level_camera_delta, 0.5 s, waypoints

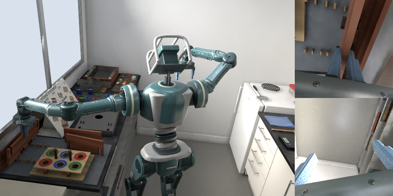R 317 670 1741, 0 100 0, -95 0 -31, 110. L -664 886 1235, -14 99 1, -98 -14 11, 11. Base. Camera 1838, 3 44 90, 100 -6 0

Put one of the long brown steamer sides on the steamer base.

R500500500 L511357507499506500489 B500500500
